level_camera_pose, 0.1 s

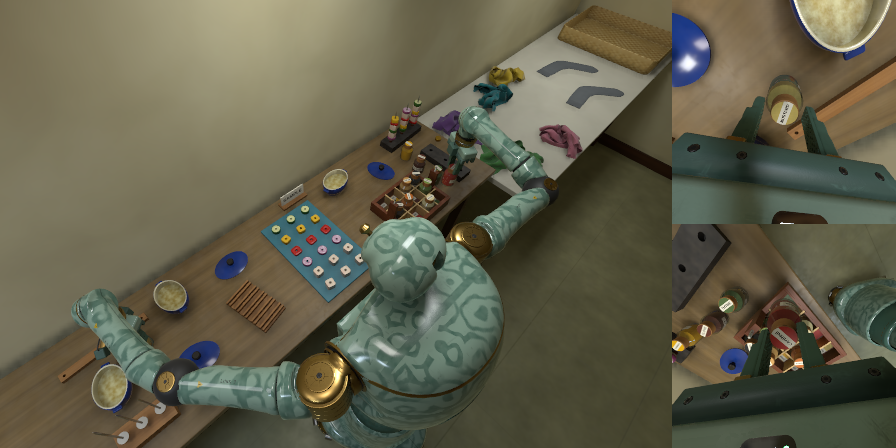R 441 891 887, 0 100 1, 24 1 -97, 32. L -553 1016 315, 0 100 -2, -99 0 12, 48. Base. Camera 1958, 2 82 58, 100 -2 0
R610723472500600501524501403032 L362754329500600498401500512048 B500500500

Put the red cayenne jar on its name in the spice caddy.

R599723463500600501524501403000
